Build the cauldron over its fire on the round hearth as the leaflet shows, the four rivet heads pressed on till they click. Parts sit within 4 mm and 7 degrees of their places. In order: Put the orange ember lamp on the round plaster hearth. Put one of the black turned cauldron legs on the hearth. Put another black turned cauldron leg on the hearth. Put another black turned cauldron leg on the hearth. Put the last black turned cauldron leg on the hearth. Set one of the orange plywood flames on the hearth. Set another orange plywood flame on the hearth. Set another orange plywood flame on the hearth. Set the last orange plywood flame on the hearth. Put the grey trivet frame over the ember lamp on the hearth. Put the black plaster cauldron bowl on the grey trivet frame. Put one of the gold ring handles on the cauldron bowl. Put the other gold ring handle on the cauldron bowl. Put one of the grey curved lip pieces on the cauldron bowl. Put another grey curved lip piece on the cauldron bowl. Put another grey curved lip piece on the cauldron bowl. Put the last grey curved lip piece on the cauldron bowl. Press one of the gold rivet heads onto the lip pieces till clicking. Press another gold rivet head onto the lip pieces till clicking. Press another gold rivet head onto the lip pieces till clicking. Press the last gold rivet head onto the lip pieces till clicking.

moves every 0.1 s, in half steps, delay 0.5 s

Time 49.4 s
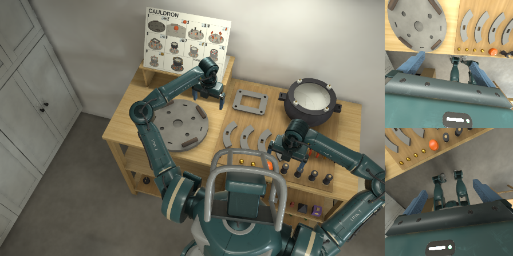C558 R576790393500600500590500457110e638748353 L507793466500600499590500456110e447751423

hold
R500494500 L500496500
R500482500e500482500 L500482500e500482500
R500466500e500464500 L500464500e500464500
R500454500e500456500 L500452500e500456500
R500450500e498456500 L500450500e502456500
R500454500e500458500 L500456500e502458500
R500460500e500460500 L500460500e500460500
R500460500e500460500 L500460500e500460500
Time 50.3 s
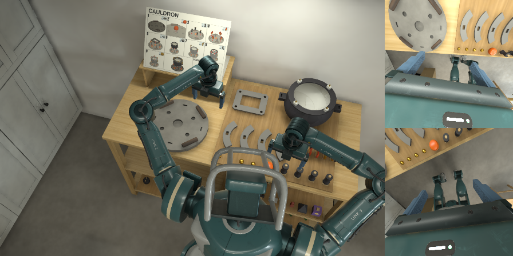C558 R576787393500600499590500457110e638746353 L507789466500600499590500456110e447749423

R500466500e502462500 L500466500e498462500
R500480500e502472500 L500482500e498472500
R500496500
hold
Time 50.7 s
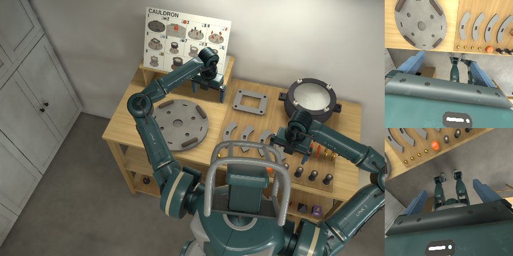C558 R576776393500600500590500457110e638736353 L507779466500600499590500456110e447740423

hold
hold
hold
B500501501
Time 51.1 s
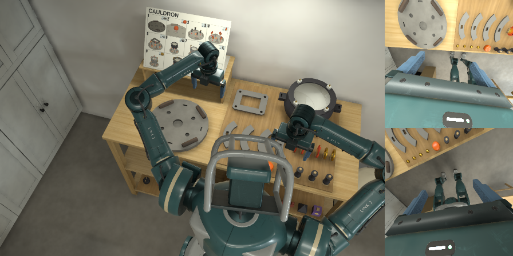C558 R576771393500600500590500457110e638728353 L507773466500600499590500456110e447732423

B502504505
B504509510
B505514515
B507518520
B508521524
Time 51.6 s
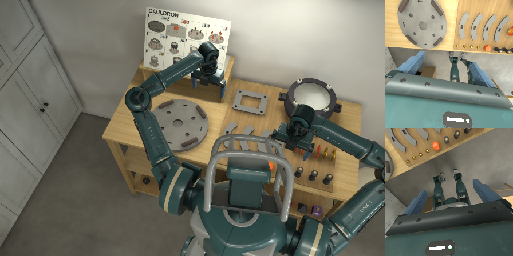C558 R576771393500600500590500457110e638728353 L507773466500600499590500456110e447732423

B510524528
B511528532
B512531535
B512533537
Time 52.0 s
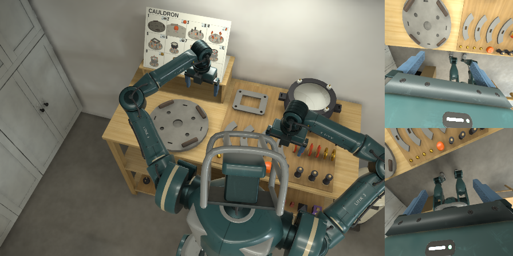C558 R571771398500600500592500460110e635728358 L498773469500600499592500460110e441732424

B513535539
B513536541
B514537543
B514537543
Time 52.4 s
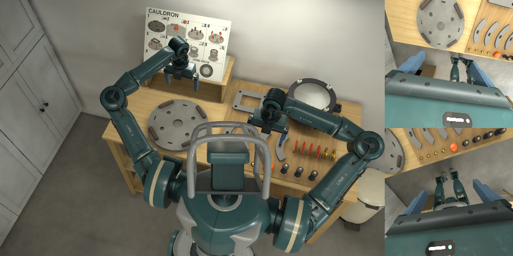C558 R555771411500600500595500469110e623728376 L477773475500600499595500468110e425732425

B514538543
B513537541
B513535540
B512533538
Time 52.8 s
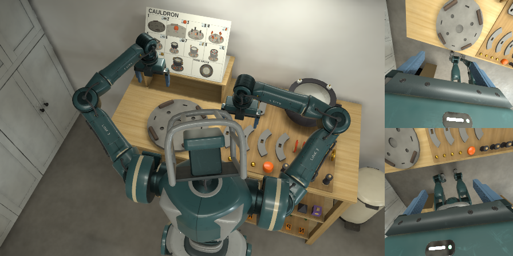C558 R532771426500600499598500481110e604728399 L446773479500600499598500480110e402732423

B512531536
B511529533
B510526530
B509523526
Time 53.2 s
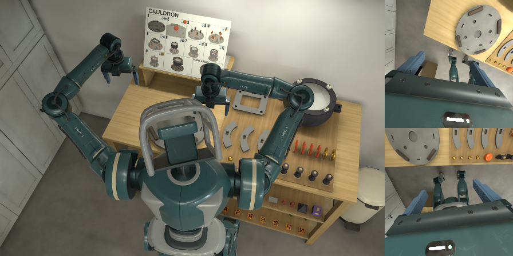C558 R505771438500600499600500494110e581728421 L414773480500600499600500493110e377732419

B508519521
B506514516
B504510512
B502507508
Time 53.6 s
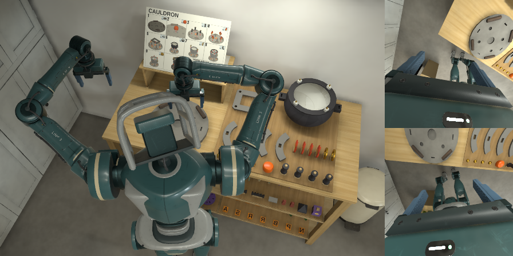C558 R482771446500600499600500505110e559728438 L387773477500600499600500504110e356732412

hold
hold
hold
hold
